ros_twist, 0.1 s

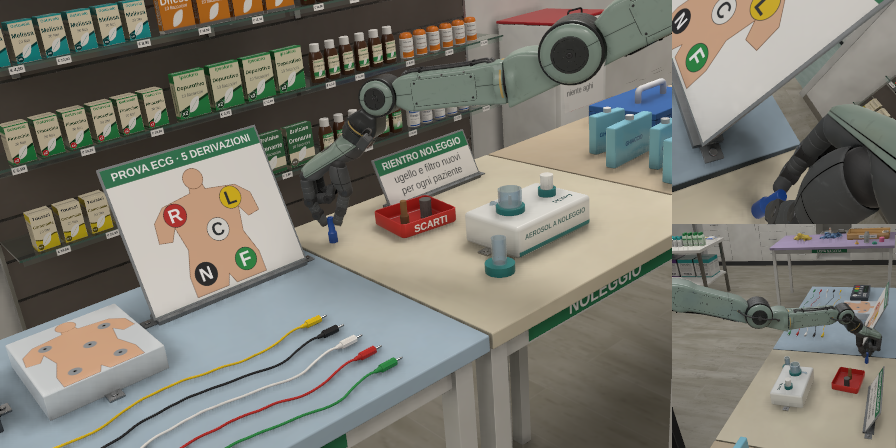R 780 431 912, 0 0 -100, 81 58 0, 0, tips 20 43 148, 22 70 150, 8 52 86, -14 49 76. Base. Camera -395 1202 1452, 77 -51 -37, -59 -80 -12

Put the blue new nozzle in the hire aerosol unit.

twist: {linear: {x: 0.000, y: 0.000, z: 0.000}, angular: {x: 0.00, y: 0.00, z: 0.00}}
gripper: {position: 0.000}
thumb: {thumb_x: 0.000, thumb_y: 0.000, thumb_z: 0.000}
index: {index_x: 0.000, index_y: 0.000, index_z: 0.000}
middle: {middle_x: 0.005, middle_y: -0.001, middle_z: -0.013}
ring: {ring_x: 0.000, ring_y: 0.000, ring_z: -0.013}
cmd_vel: {linear: {x: 0.000, y: 0.000}, angular: {z: 0.00}}
